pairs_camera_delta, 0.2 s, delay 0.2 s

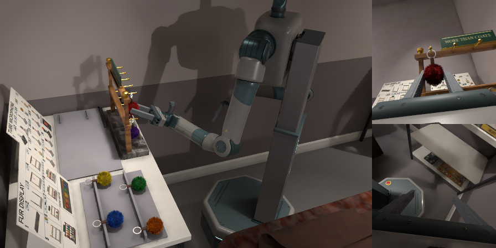R 222 9 2002, -50 86 11, -76 -49 43, 128. L -258 -77 1570, -79 -26 -56, -37 -52 77, 55. Base. Camera 1828, 5 -84 -54

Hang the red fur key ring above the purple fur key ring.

R: position x=+0 y=+0 z=+0 rotation rx=+0.0 ry=+0.0 rz=+0.0 | L: position x=+0 y=+2 z=+0 rotation rx=+0.1 ry=+0.1 rz=-0.2 grip=+15 | base forward=+0 left=+0 turn_left=+0.0
